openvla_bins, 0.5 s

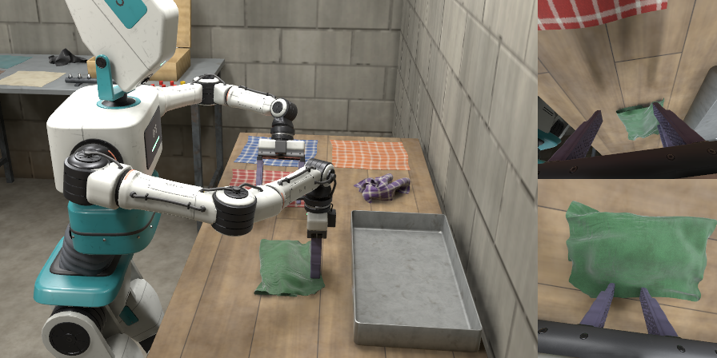R 117 221 1614, 0 91 41, 7 -41 91, 50. L 28 57 1793, -6 98 -18, 100 4 -9, 99. Base. Camera 876, 0 -91 -41

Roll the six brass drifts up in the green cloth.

132 128 128 128 128 128 99 128 128 128 128 128 128 198 128 128 128
